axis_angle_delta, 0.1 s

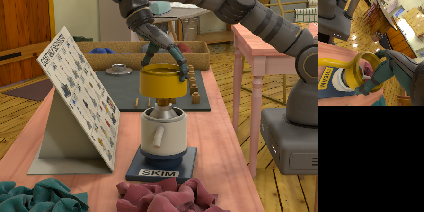R 456 186 1045, 2 -1 -100, -79 62 -2, 81, tips 13 -14 100, 18 100 96, 3 100 99. Base. Camera 456 1340 1343, 1 -95 -31, -100 -1 0

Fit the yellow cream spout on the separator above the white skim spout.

position: -0.1 -0.3 -0.8; rotation: -0.09 0.45 -0.89 1.1; thumb: 0.0 2.5 0.5; index: -0.1 -1.4 0.5; middle: 0.1 -1.3 0.3
